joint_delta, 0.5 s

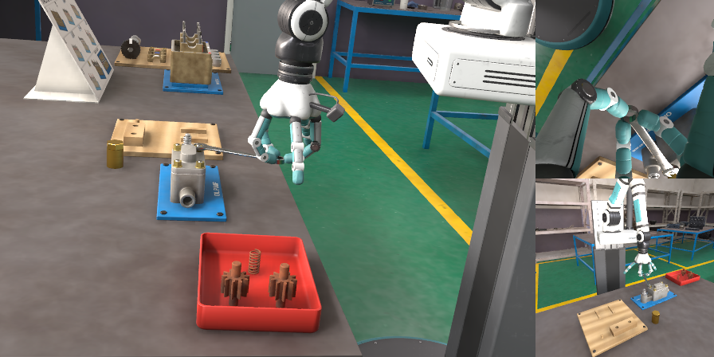R joints -22 30 136 -1 12 25, 391 129 76, 3 1 -100, 100 -4 3, 18, tips 0 -8 132, 112 -36 130, 13 18 133, -13 15 133, -112 -36 130. Torso joints 715. Camera 346 1198 441, 6 -94 -35, -99 -10 9

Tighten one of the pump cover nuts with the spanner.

R476506483494509591485t500513487i500500500m491489491r511489490l500500500
